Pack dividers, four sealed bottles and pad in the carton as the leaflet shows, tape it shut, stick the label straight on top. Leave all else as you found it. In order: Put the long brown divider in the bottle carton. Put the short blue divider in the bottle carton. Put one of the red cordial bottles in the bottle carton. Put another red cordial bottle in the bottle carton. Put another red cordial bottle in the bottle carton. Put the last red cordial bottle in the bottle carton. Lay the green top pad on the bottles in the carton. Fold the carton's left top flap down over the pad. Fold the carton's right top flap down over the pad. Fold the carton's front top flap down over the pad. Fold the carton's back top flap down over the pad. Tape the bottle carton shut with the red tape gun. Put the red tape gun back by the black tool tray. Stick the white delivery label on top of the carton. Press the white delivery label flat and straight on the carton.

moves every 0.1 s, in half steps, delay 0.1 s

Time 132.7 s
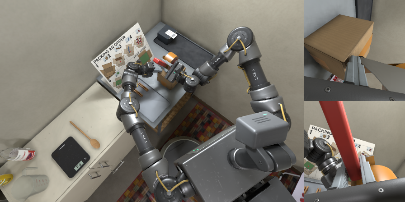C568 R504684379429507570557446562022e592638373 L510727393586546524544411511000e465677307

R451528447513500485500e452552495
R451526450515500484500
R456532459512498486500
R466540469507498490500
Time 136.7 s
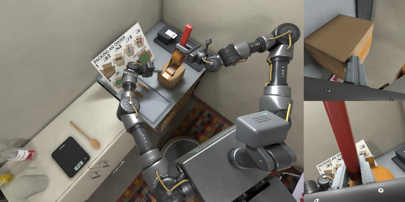C568 R532668397430513571571530564022e640638376 L510727393586546524544411512000e465676307

R553526525452528507500
R563530526447532508500 L497506500
R564532525446532506500 L496482498
R561532522445532508500 L487460483498496504500
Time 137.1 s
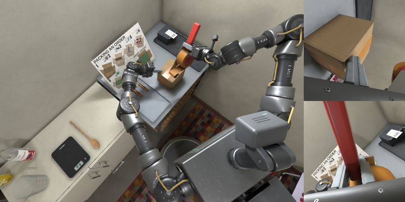C568 R543673401442533575577551537022e638624371 L510727393586546524544411512000e464676307

R563528515445532508500e539482483 L472446455498492504500
R562528511446534509500e539490486 L459448426497488506500
R555530509449534509500e532498490 L454454415498486507500
R546538517452538509500e514504498 L454458415498486507500
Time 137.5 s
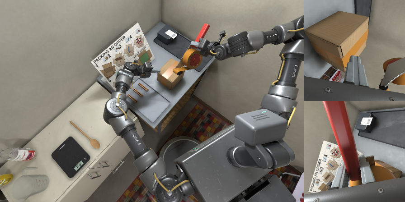C568 R556679406456558568578563497022e645621368 L505718386583549527546413516000e450663299

R537544528456544511500e495508507 L454460418497486506500
R527552535461550511500e471508513 L452462419497486506500
R516558537467554509500e450500514 L451462417497486506500e444442410
R507560537473558506500e433502516 L451460415497486506500
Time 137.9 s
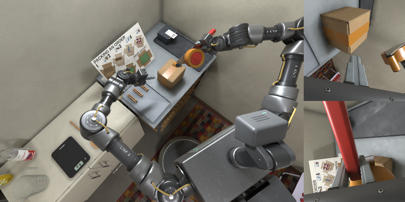C568 R565689412472577558563560451022e642622370 L495708367576553536548415523000e431648276

R501558537477560508500e427510518 L451458415497488506500
R501560537477558508500e430522521 L458466425498490504500
R503564538477558508500e431528520 L467472441497490503500
R507568540477560510500e440538520 L479484462497494503500
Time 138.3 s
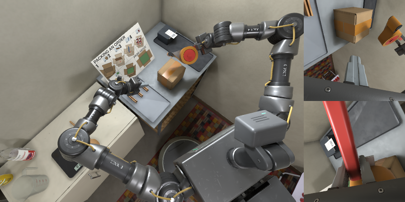C568 R565700419489584553537553424022e630624373 L486701353572556542549417528000e425641262

R513572537477558510500e453546519 L491494484
R523576536474556513500e470554520 L499500496
R531582534474556516500e485560519 L503502500500500500500
R538586533475556520500e499564520
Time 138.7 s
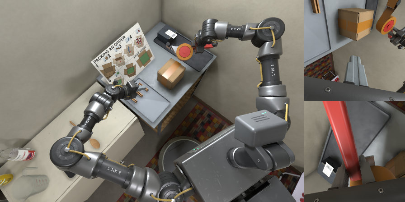C568 R568714426503592539499539408022e619634377 L483699348570557543549418530000e423638256

R544588530475554520500
R548592529474554522500
R548594529475554523500
R543590529479548519500
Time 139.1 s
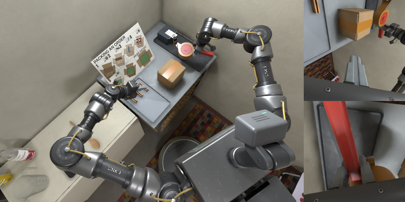C568 R578735434502598517454516413022e619652381 L484698348570557543549418530000e423638256

R535588523484538515500 L499502499
R521580514491524511500
R510568505495512507500
R501544501
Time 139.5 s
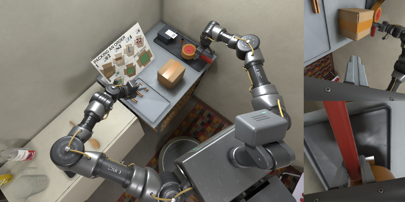C568 R584751438496600507434503425022e617663382 L484699348570557543549418530000e423638256

R500520500
R500502500
hold
hold
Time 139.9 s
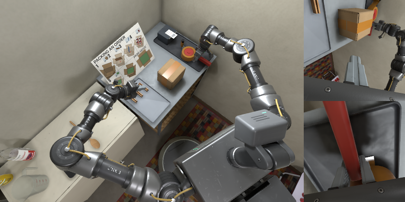C568 R584757438496600506433502426022e615668382 L483699348570557543549418530000e423638256

hold
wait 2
R499496499
R500494497501498504500 L500500497
hold
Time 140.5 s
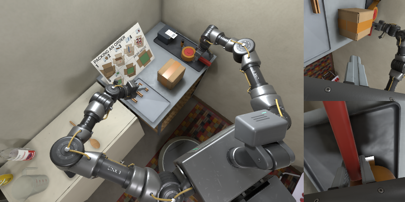C568 R584757438496600506433502426022e615667382 L484699348570557543549418530000e423639256

R500498500
hold
L499502499
R499502499
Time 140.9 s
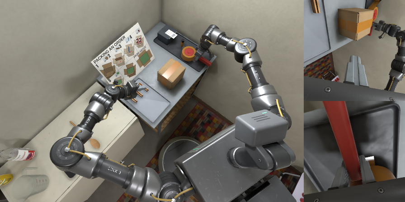C568 R584757438495600507433501425022e617667382 L484698348570557543549418530000e423638256

R497506497
R497508497
R494510497
R496510498
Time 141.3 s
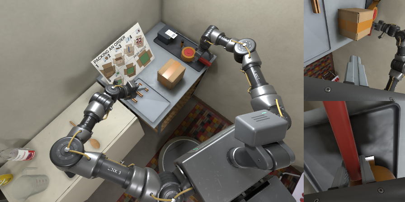C568 R584758437495600507433501425022e616668382 L483698348570557543549418530000e423638256

R500498500
hold
hold
hold
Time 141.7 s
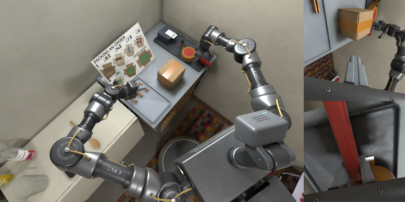C568 R584758437495600507433501425022e617668382 L483699348570557543549418530000e423639256

hold
hold
R499502499500500500524
R499502501
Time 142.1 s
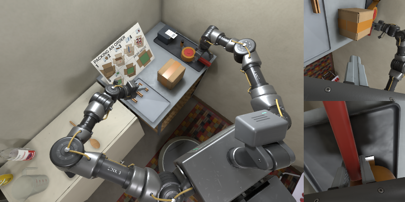C568 R584758437495600507433501425022e616668382 L483698348570557543549418530000e423638256

hold
hold
R501490499
R500456497
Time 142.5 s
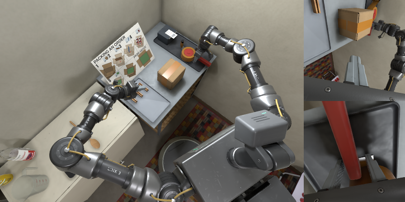C568 R584758437495600506433501425046e616668382 L483698348570557543549418530000e423638256

R496422498
R493396501506494500500
R487396504511484503497
R480414513521468505500
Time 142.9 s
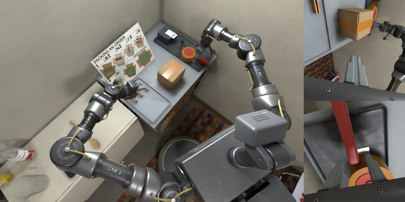C568 R583744437494600508434502425046e619660382 L483698348570557543549418530000e423638256

R472442523529454508500
R468464527535446508500e555470492
R468474527536446510495e555480492
R465476524536446510500e553490492
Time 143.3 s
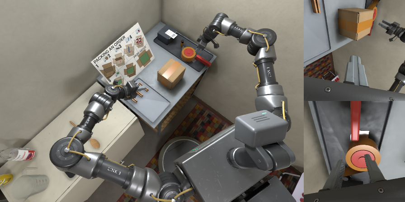C568 R577730442484595526462518409038e631650380 L483698348570557543549418530000e423638256

R465474524536448510500e553502492
R465472524535448511500e546506493
R467476523534450510496e540506493
R472482517529458508500
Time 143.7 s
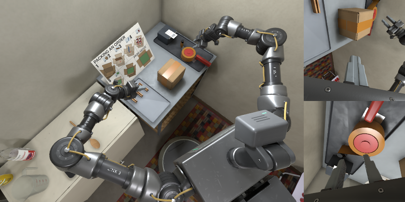C568 R570724447465585539495540408034e640650379 L483698348570557543549418530000e423639256

R481486512520470506500
R491494505511484503500
hold
R499502499
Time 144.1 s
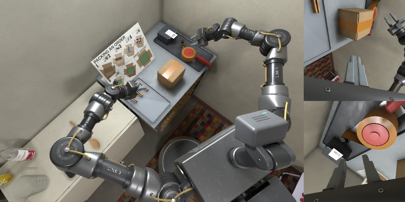C568 R567721449455579542509550414034e642651379 L483698348570557543549418530000e423638256

hold
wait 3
R501504499
hold
hold
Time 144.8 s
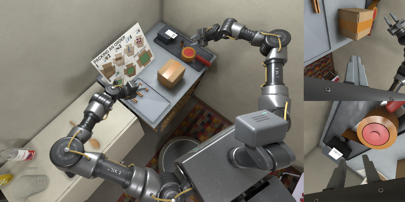C568 R567722449455579542509551414034e642651379 L483698348570557543549418530000e423638256

hold
B500500503
B500500516
B500500533
R493500498 L494502497 B500500546
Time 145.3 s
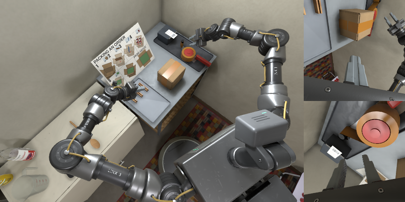C568 R561722449454579540512551415034e641651380 L481698345568558545548418531000e422638254

R490500498500500500500 B500500546
R494500497 B500500535
R503502500
R511504503 L510500505
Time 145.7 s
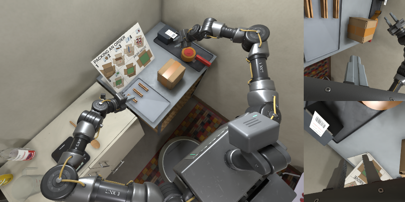C568 R535721445449579535522551417034e622652387 L467699333563557553544418537000e422638234

hold
hold
hold
hold
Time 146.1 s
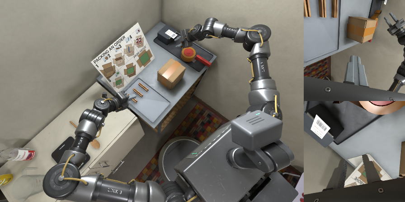C568 R538722446449579535521551416034e623652387 L470698334563557552544418537000e422638234

hold
hold
hold
hold
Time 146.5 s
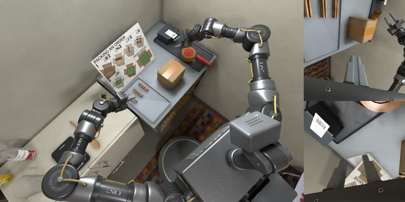C568 R537722446449579535521551416034e622652387 L469698334563557553544418537000e422638234

R500502503503498500500
R508510523513492499500
R518520549526486498500
R526528572537480496500
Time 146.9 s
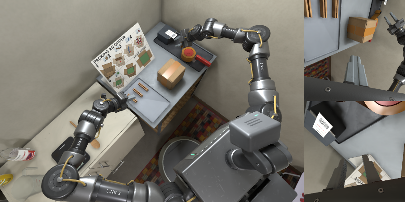C568 R539723450448576539526558422034e623654387 L469698334563557553544418537000e422638234

R529532585543478496500
R529532587545476496500
R528530583545476496500
R522524567538480497500
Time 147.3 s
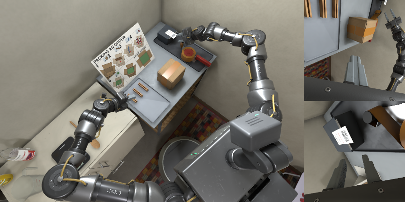C568 R544729466443566550537574444034e624660388 L469698334563557553544418537000e422638234

R516518550528484498500
R509510527518492499500
hold
hold
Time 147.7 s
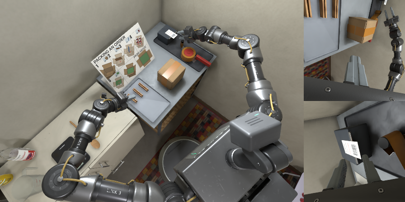C568 R547732474439558555543582462034e623667388 L469698334563557553544418537000e422638234

R500500500
hold
hold
R488522511499500501500
R479538522499498501500
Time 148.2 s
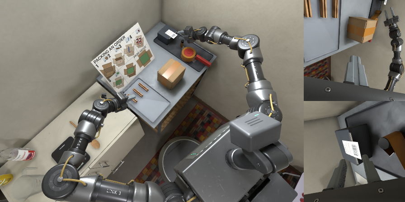C568 R547732475440557555542582462034e621669388 L469698334563557553544418537000e422638234

R472542526
R472530526
R472520523
R477512522
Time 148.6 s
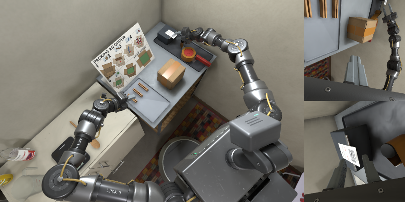C568 R542738479439557554542582462034e612676388 L469698334563557553544418537000e422638234

R485504514
hold
hold
R500502500500500500495
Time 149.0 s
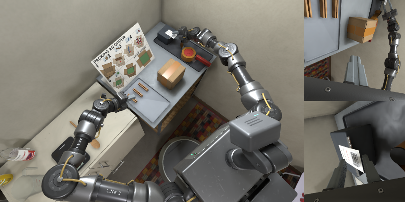C568 R539740482439557554543582462034e603680386 L469698334563557553544418537000e422638234

hold
R499502499500500500495
R500502500
R500502500500500500495
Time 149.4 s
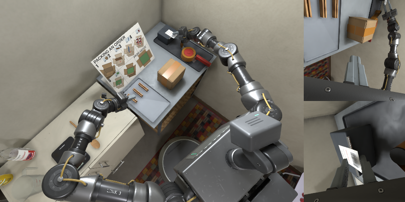C568 R539740482439557554542582462025e603680386 L469698334563557553544418537000e422638234

R500502500
R500502500500500500495
hold
R500502500500500500495
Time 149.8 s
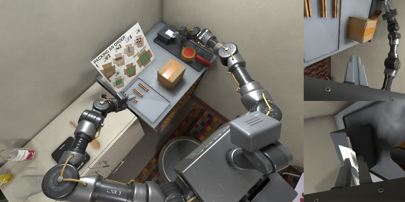C568 R539740482439557554542582462015e602680386 L469698334563557553544418537000e422638234

hold
R501502499500500500497
hold
R501502499500500500497
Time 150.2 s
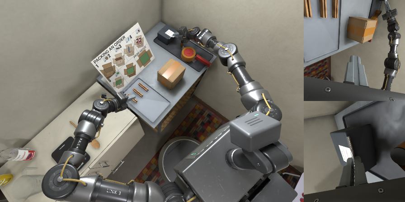C568 R539740482439557554542582462004e602680386 L469698334563557553544418537000e422638234

hold
R503508497
hold
hold
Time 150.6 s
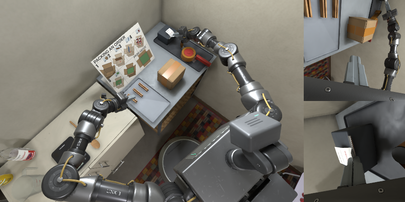C568 R538739482438557555542582462000e603680386 L469698334563557553544418537000e422638234

hold
R500484503
R498458504
R494438505
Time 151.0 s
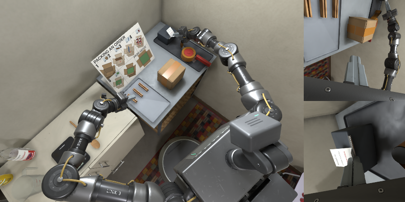C568 R539738482439557554542582462000e603680387 L469698334563557553544418537000e422638234

R494436500
R493432487e528434507
R496434469
R495450436e579438503
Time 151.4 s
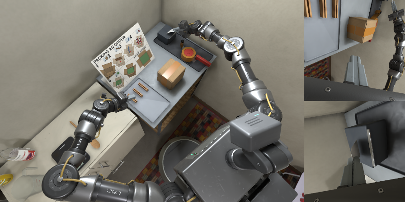C568 R537725482439557555542582462000e607669388 L469698334563557553544418537000e422638234

R498464407500500503500e601454497
R497474391503498503500e597466492
R496478384503498503500e583472489
R494482385503500503500e567476487
